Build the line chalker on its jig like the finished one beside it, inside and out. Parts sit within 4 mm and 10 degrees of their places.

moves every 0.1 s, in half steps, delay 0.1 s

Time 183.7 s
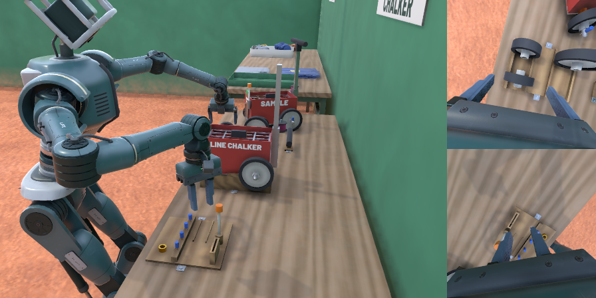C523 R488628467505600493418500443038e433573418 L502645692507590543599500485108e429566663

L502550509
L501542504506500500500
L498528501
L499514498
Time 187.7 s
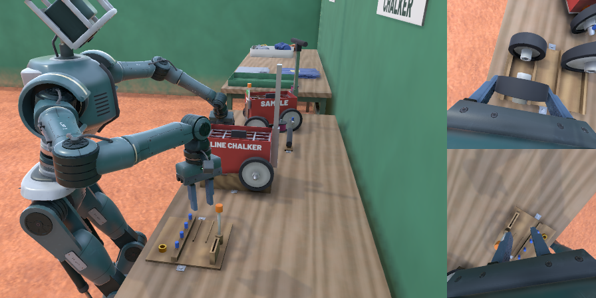C523 R488628467505600493418500443038e433573418 L501655693508587549599501483089e431571661

L494424437e485452510
L491424424500500500500e484456509
L492426416e490462503
L490426417
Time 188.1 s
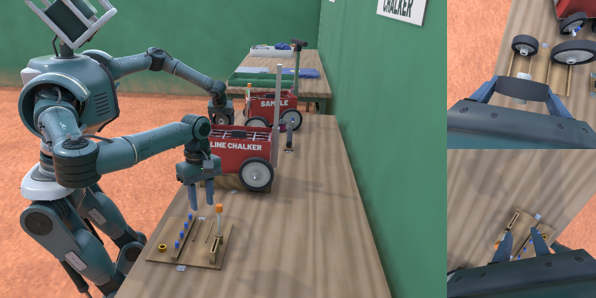C523 R488628467505600493418500443038e433573418 L500639681509587549599500483089e427562664

L492426416
L490426414
L492426413
L492426413
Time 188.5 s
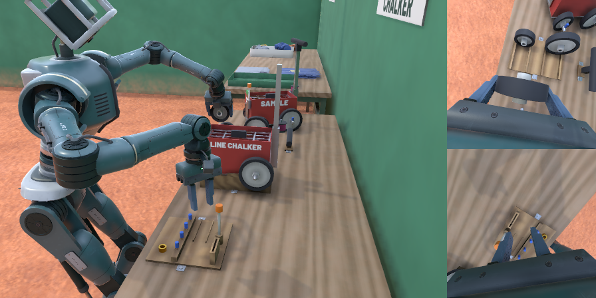C523 R488628467505600493418500443038e433573418 L498622661509587549599500483089e427553663

L492424413
L492428413e524460472
L491438408e528460466
L490452404
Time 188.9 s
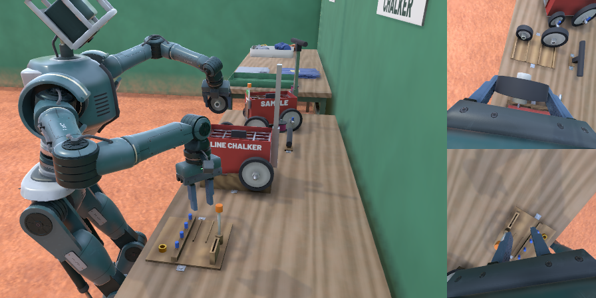C523 R488628467505600493418500443038e433573418 L496609645509587549599499483089e430548659

L490468398
L489482394500500503500
L488494390
L488498387
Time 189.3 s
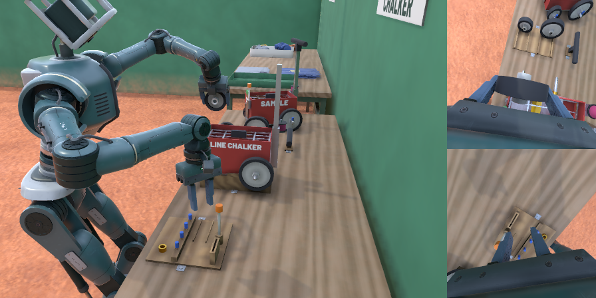C523 R488628467505600493418500443038e433573418 L494601625508587549599500484089e438542650

L488500387e546486430
L488500387e541474421
L488500387e536470412
L488500387e532476410
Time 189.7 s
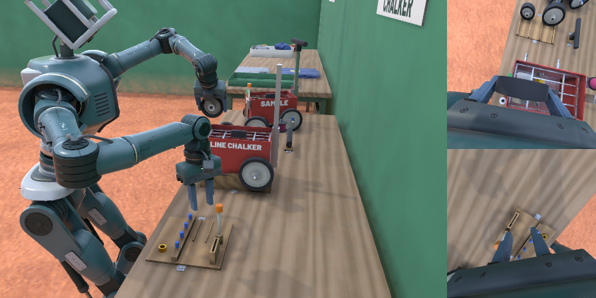C523 R488628467505600493418500443038e433573418 L492601598508587549599500483089e449538631

L490500388e525474403
L490498388e521480401
L488500387e517490402
L487504388e509490396
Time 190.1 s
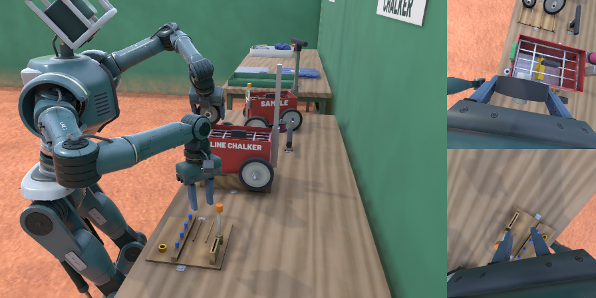C523 R488628467505600493418500443038e433573418 L490601578508587549599500484089e453534615

L490512398e504496402
L492524413
L494550437
L496574461
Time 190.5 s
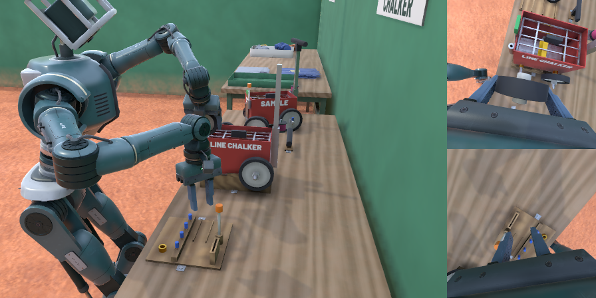C523 R488628467505600493418500443038e433573418 L488604556508587549599500484089e455534595

L499596483
L500606494e519566489
L500610500
L500612500
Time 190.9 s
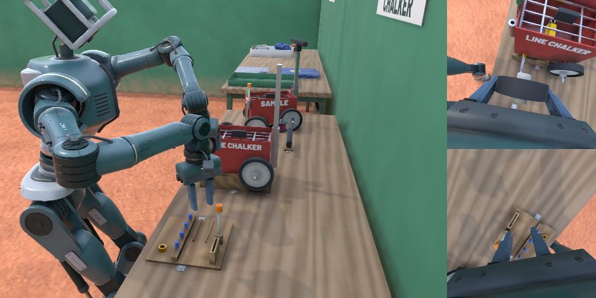C523 R488628467505600493418500443038e433573418 L488622551508587549599500483089e459546589

L500614500
L500612500e507582489
Re500500500 L501600502e504590499
L503586503e499586508
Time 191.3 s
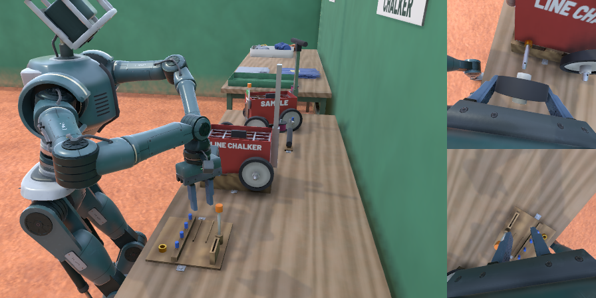C523 R488628467505600493418500443038e433573418 L488646551508587549599500483089e461561586

L502562506e496558508
L499540508
L501518510
L502506509
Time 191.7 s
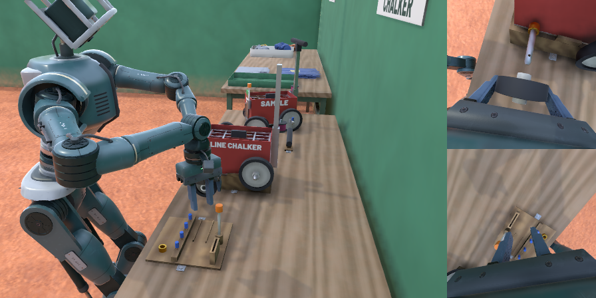C523 R488628467505600493418500443038e433573418 L488660553508587549599500483089e461575586

L501498504498500501500
hold
hold
L500500500
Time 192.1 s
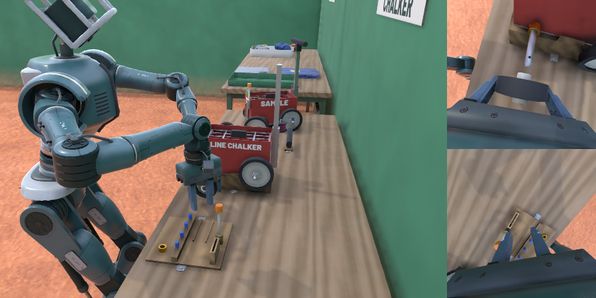C523 R488628467505600493418500443038e433573418 L488661554508587549599500483089e461575588

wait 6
L503498503
L502498506
L504498507
L503500510
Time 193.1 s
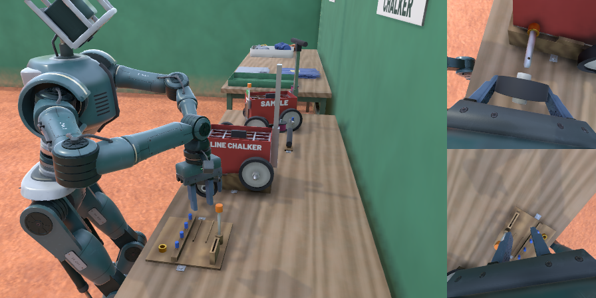C523 R488628467505600493418500443038e433573418 L488661554508587549599501483089e461575588

L504500515
L504498517
L505498522
L506498529
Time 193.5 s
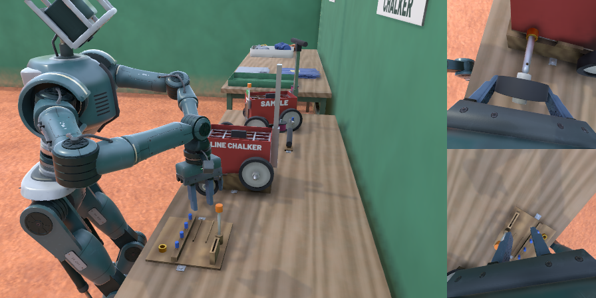C523 R488628467505600493418500443038e433573418 L489661558508587549599501483089e461574591

L508500540
L509498548
L510498552
L510498552
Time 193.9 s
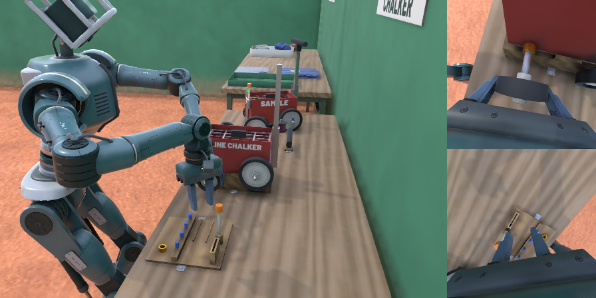C523 R488628467505600493418500443038e433573418 L491661566508587548599501483089e462573597

L507498546
L507498536
L505498522
L503498513
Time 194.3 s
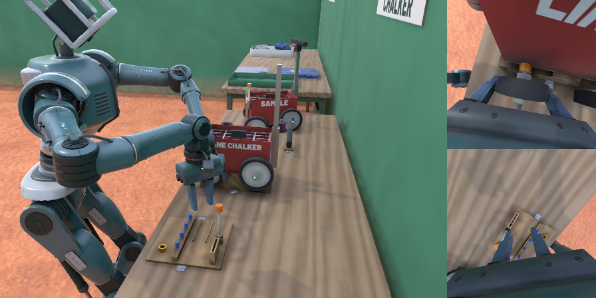C523 R488628467505600493418500443038e433573418 L492661575508587549599501483089e462571605

hold
hold
hold
hold
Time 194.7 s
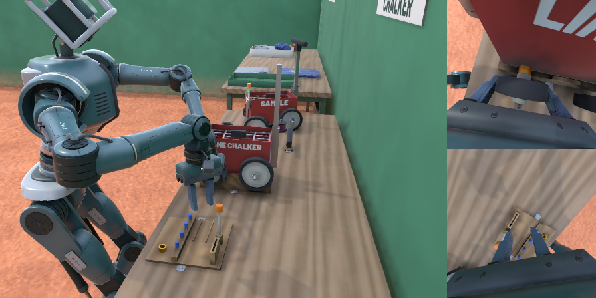C523 R488628467505600493418500443038e433573418 L492661576508587549599501483089e462571605

hold
hold
L500498500499500498514
hold
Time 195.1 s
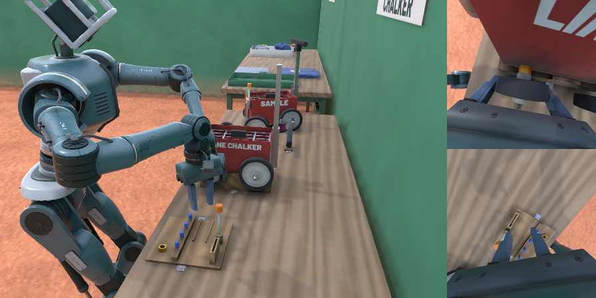C523 R488628467505600493418500443038e433573418 L492661576508587549599501483089e462571605

L500500500500500500500
hold
hold
hold
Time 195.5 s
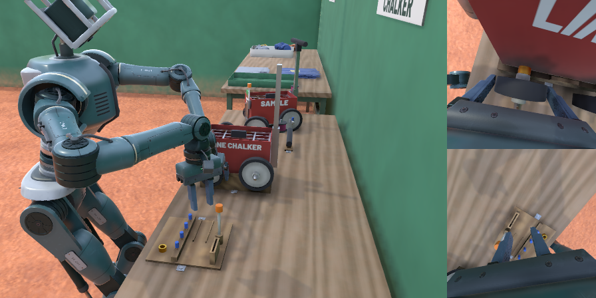C523 R488628467505600493418500443038e433573418 L492660576508587549599500483103e462571606

hold
L498498494
L497494487
L495484473
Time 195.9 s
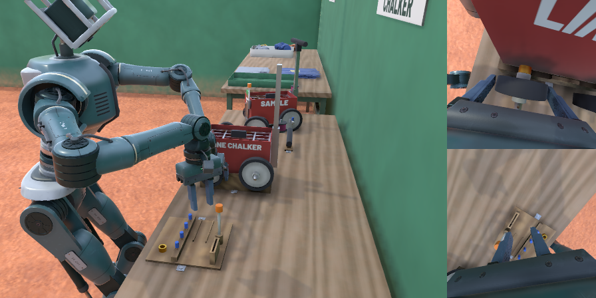C523 R488628467505600493418500443038e433573418 L492660575508587549599500483103e462571605

L495476460
L492468444500506500500
L493464433502512499500
L498466426502526499500
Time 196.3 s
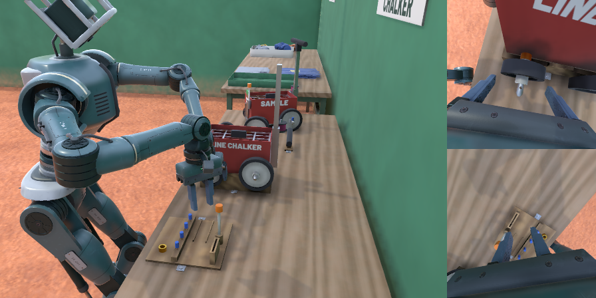C523 R488628467505600493418500443038e433573418 L491654564510587548598500479103e462568598

L503474426503540497460
L508480428506554498460
L510484428506562498460
L513486426505566496460e495496470
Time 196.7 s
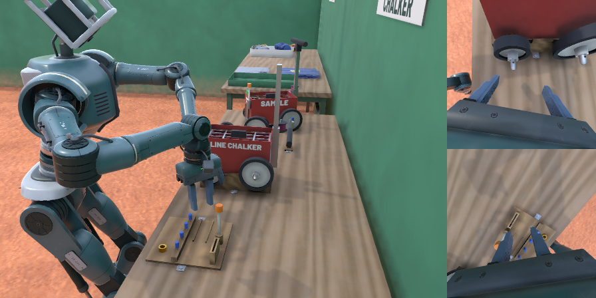C523 R488628467505600493418500443038e433573418 L492650551525585546587500451085e462566590

L513486426503566495460e497502474
L511486426503566495463e496498477
L509486424503566495500e498504486
L504490424503566495500e498504491
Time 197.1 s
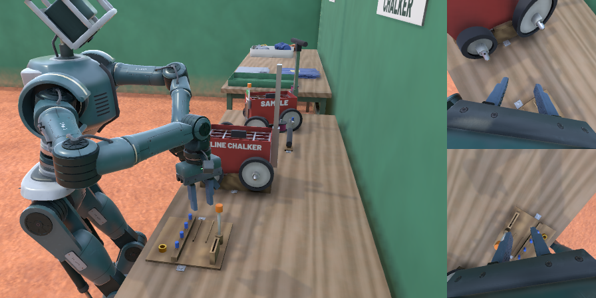C523 R488628467505600493418500443038e433573418 L495647535547583531555500417049e461565584

L496492424500566494500e499502493
L485494424500568494500e502506499
L478498424499568493500e501508502
L471506428499566493500
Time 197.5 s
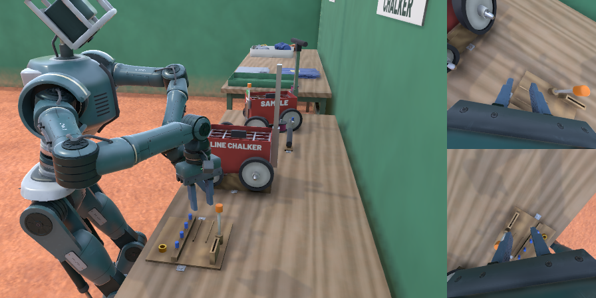C523 R488628467505600493418500443038e433573418 L493645519559581506510500400035e460566582

L466508432499566493500
L459516435498568494500
L453520441496566495500e502518512
L449524443495566494500e503532519
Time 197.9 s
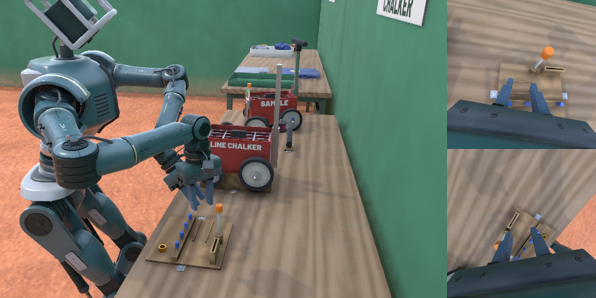C523 R488628467505600493418500443038e433574418 L485648505558578477463500407035e460567582

L448524444495566494500e502528514
L448526444496566495500e500536516
L445524444495566497500e499544517
L444524446493568498500e496550514
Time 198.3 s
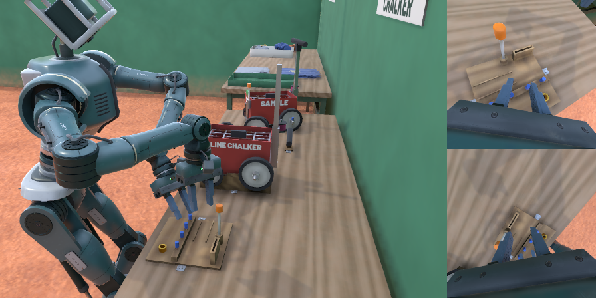C523 R488628467505600493418500443038e433573418 L473654492540575447420500439035e460576585

L446522449492566496500e494544505
L450522453495560497500e493530495
L452524459495554497500e493514480
L464522470496540498500e495498475
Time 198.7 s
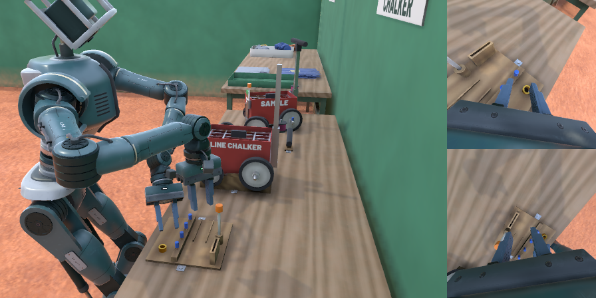C523 R488628467505600493418500443038e433573418 L463658483518572433403500474035e459582586

L478518480497526500500e495500475
L489512491499512498500e497504490
L496510498e497510500
L500506500500500500500e498512504
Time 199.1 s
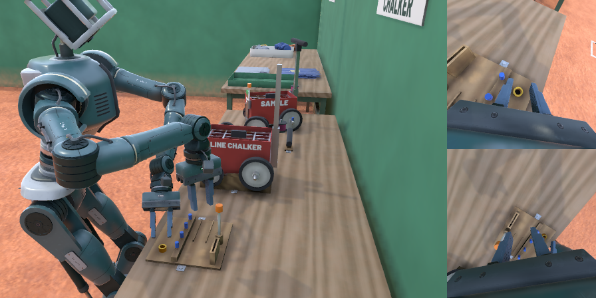C523 R488628467505600493418500443038e433573418 L459661479507571430400501491035e458582581

Le498514504
hold
hold
hold
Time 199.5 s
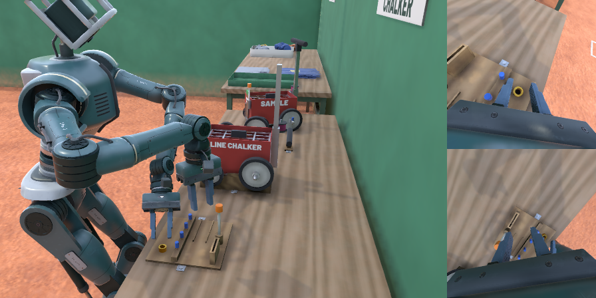C523 R488628467505600493418500443038e433573418 L459662479507571430400500490035e458585582

L500506500
L501510502e497516505
L500518500e494528508
L501526502502500499500e490540506
L501534502e487542506
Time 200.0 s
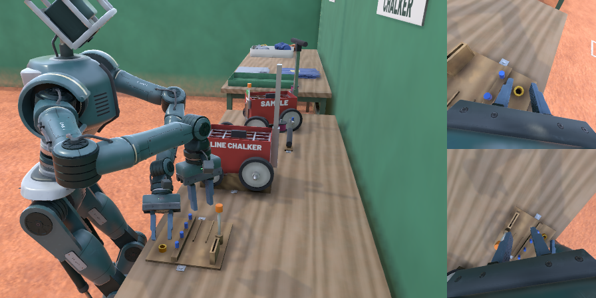C523 R488628467505600493418500443038e433573418 L459664479507571430400500490035e457588583

L503534500
L502528499
L499520498
L500510500
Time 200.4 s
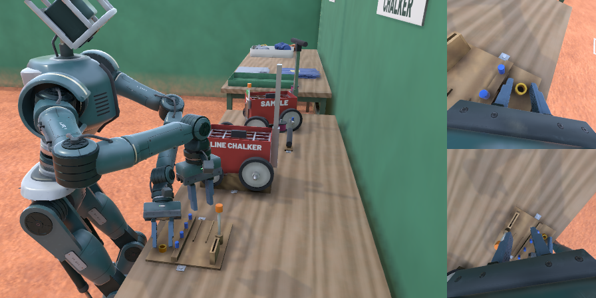C523 R488628467505600493418500443038e433573418 L459671479507571430400501491035e455595583

L501506502
hold
L500502500
L500500500500500500465
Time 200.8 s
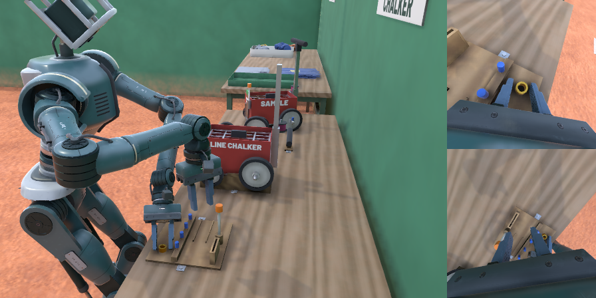C523 R488628467505600493418500443038e433573418 L459672479507571430400501491035e454595583

hold
hold
hold
hold
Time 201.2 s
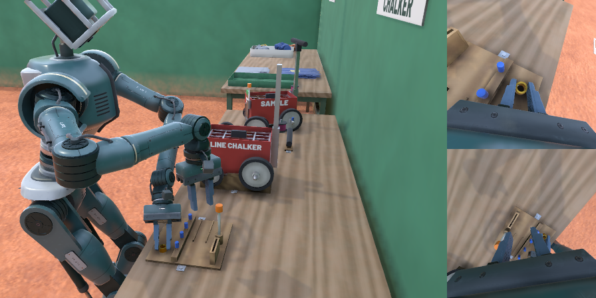C523 R488628467505600493418500443038e433573418 L459672479507571430400501491023e454595583

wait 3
L500496500
L500490500
L500478500
L499466498
L499450498
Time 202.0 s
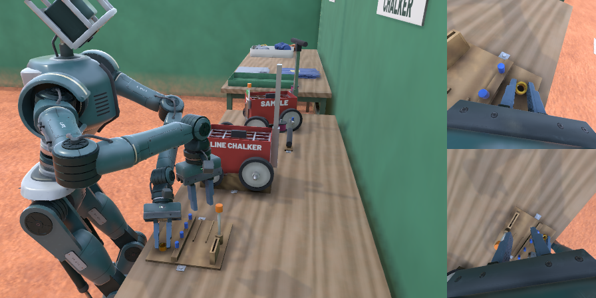C523 R488628467505600493418500443038e433573418 L459669479507571430400501491022e455593584

L497438500e516460510
L498432501e517452511
L498434501e515454508
L500446500e511462507
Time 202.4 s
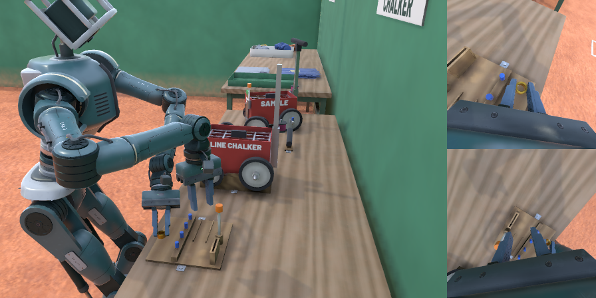C523 R488628467505600493418500443038e433573418 L459658479507571430400501490022e458587585

L499462498
L499482498
L500494500
L500500500
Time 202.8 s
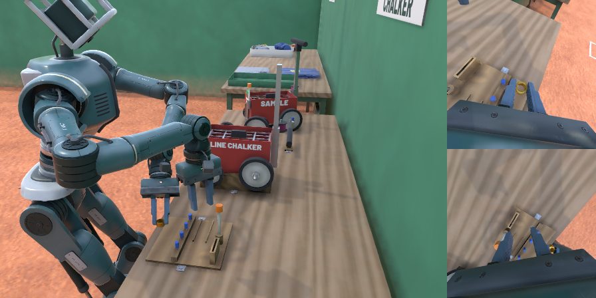C523 R488628467505600493418500443038e433573418 L459650479507571430400501490022e460581586

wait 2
B502503499
B505508498
B509514497
B513519496
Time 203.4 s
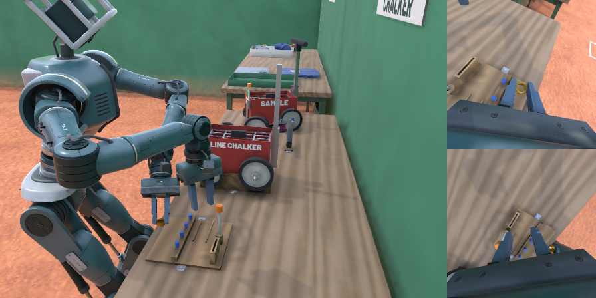C523 R489628468505600493418500443038e434573421 L460650481507571430400501491022e461581589

B516524495
B519528494
B521532493
B522535493
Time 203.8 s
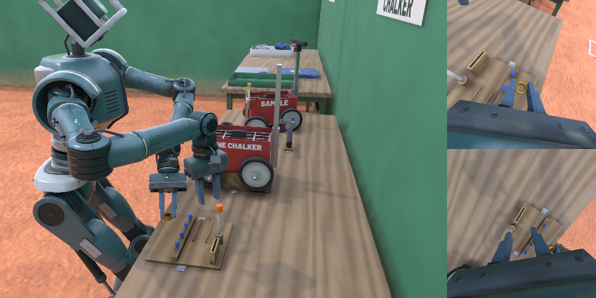C523 R493628476505600493417500444038e437573428 L464650489506571430400501492022e467581596

B524537492
B525537492
B525538492
B524537492
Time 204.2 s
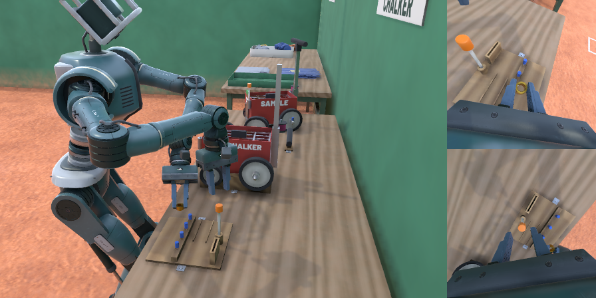C523 R502628491504600493416500446038e445573447 L473650505504571430400501495022e479581614

B524536492
B522533493
B520530494
B517525495
